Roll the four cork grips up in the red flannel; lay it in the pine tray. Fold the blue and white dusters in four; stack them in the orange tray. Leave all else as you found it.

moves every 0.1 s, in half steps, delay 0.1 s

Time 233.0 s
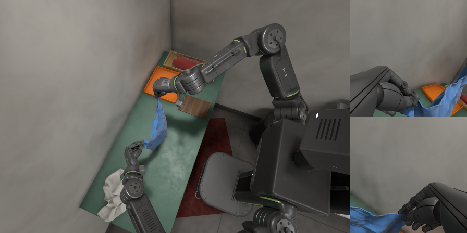C567 R486661340479598503409479537000t513541604i522543606m502538605r489538602l476540591e578615366 L468679294549551571582501443000t514463605i521460605m507459607r489461602l477460592e507657188

R528512495500490498500 L525484492472502528500e518420492
R529512493502490499500 L527484490472500530500
R529512493502490499500 L527484490472500530500
R526512494503490497500 L527486490472500530500
R526512494501490496500t503521490 L527486490472500530500
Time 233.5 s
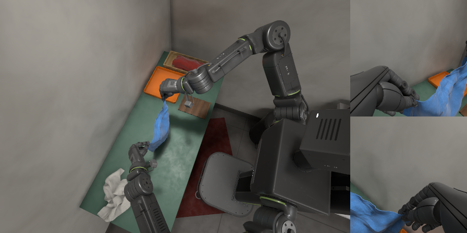C567 R493663340480598503407480530000t513541604i522543606m502538605r489538602l476540591e582616369 L474676292538572558580505440000t514463605i521460605m507459607r489461602l477460592e509645186

R526512494501490496500 L527486490472500530500
R529512493500490498500 L527486490472500530500e529424509
R529512493502492499500 L527486490472500530500e524438510
R529512493502492499500 L529486491472500530500e520450509
R526514494503490497500 L527484490474500531500e521448514
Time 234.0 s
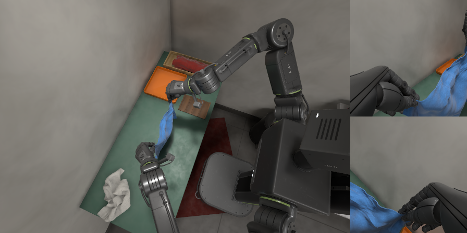C567 R499665339481598502405481523000t513541604i522543606m502539605r489538602l476540591e587617373 L480674290521589542579510439000t514463605i521460605m507459607r489461602l477460592e514633186

R526514494501490496500 L529486493474500531500e524440518
R526512494501490496500 L529486493472500530500
R528512495501490496500 L529488493472500530500
R526512494500490498500 L527488490472500528500
R522510493502492499500 L523490491477500525500
